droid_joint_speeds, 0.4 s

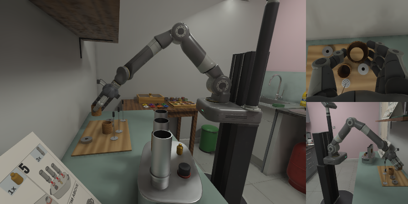R joints 1 37 3 96 19 11 59, 813 39 158, 62 10 -78, 15 -99 0, 57, tips 0 -40 175, 30 35 178, 0 40 178, -30 35 178. Torso joints 742. Base. Camera 446 896 419, 2 -97 -24, -100 -3 4

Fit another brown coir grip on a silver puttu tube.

[-0.91, -0.20, -0.77, 0.21, -0.42, 0.01, 1.15, 0.72, 0.000, -0.003, 0.002, 0.000, 0.003, 0.000, 0.000, 0.003, 0.000, 0.000, 0.003, 0.000, -0.001, 0.000, 0.000, 0.000]
